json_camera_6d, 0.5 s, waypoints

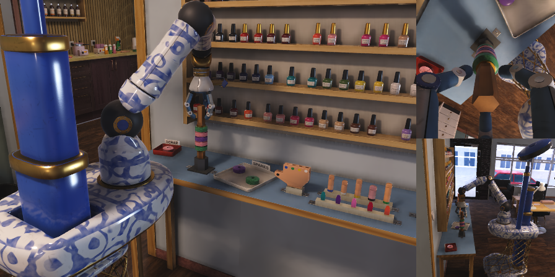R -25 -91 1377, 0 95 30, -28 29 -92, 43, tips 0 -29 146, 25 15 146, -26 15 146. Base. Camera 563, 0 -95 -31
{"arm": {"position": [-0.025, -0.091, 1.377], "rotation": [0.959, 0.087, -0.271, -0.285, 0.285, -0.915], "gripper": 0.043, "thumb": [0.000, -0.029, 0.146], "index": [0.025, 0.015, 0.146], "middle": [-0.026, 0.015, 0.146]}, "base": [0.000, 0.000, 0.000]}

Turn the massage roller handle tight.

{"arm": {"position": [-0.025, -0.092, 1.377], "rotation": [0.958, 0.090, -0.274, -0.288, 0.286, -0.914], "gripper": 0.009, "thumb": [0.000, -0.018, 0.147], "index": [0.013, 0.008, 0.147], "middle": [-0.017, 0.009, 0.146]}, "base": [0.000, 0.000, 0.000]}
